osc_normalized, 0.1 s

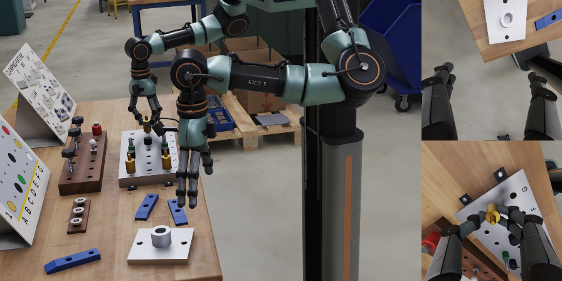R 340 -391 40, 0 0 -100, -76 65 0, 17, tips 0 -17 145, 12 17 146, -12 16 146. L 371 371 162, 0 0 -100, -54 -84 0, 126, tips 0 75 145, 12 -74 147, -12 -74 147. Base. Camera 634 1446 692, -25 -90 -37, -96 29 -6

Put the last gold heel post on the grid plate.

[0.001, 0.000, -0.009, 0.000, 0.000, 0.000, 0.97, 0.000, 0.000, 0.000, 0.000, 0.000, 0.000, 0.000, 0.000, 0.000, 0.000, 0.000, 0.000, 0.000, 0.000, 0.000, -1.00, 0.000, 0.000, 0.000, 0.000, 0.000, 0.000, 0.000, 0.000, 0.000, 0.000, 0.000, 0.000]
